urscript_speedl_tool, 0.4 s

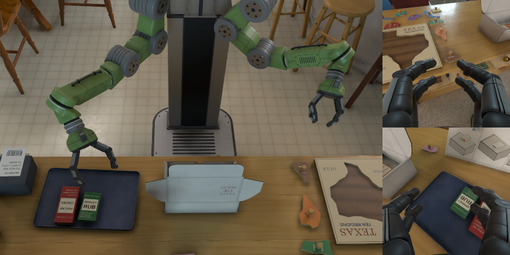R -258 1097 682, 45 62 -65, -82 0 -57, 95, tips 18 -56 147, 18 55 147, -18 56 147, -18 -56 147. L 507 1088 911, -26 56 -79, -95 0 32, 36, tips 18 26 147, 18 -26 147, -18 -26 147, -18 26 147. Base. Camera 1216, 3 78 62, 100 -4 0

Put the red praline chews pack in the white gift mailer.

speedl(in_tool([-0.058, 0.149, -0.016, -0.54, 0.01, 0.43]), a=5) # right
rq_move(63) # right
set_thumb([0.000, 0.000, 0.000]) # right
set_index([0.000, 0.000, 0.000]) # right
set_middle([0.000, 0.000, 0.000]) # right
set_ring([0.000, 0.000, 0.000]) # right
speedl(in_tool([0.000, 0.000, 0.000, 0.00, 0.00, 0.00]), a=5) # left
rq_move(183) # left
set_thumb([0.000, 0.000, 0.000]) # left
set_index([0.000, 0.000, 0.000]) # left
set_middle([0.000, 0.000, 0.000]) # left
set_ring([0.000, 0.000, 0.000]) # left
set_base([0.000, 0.000, 0.000])
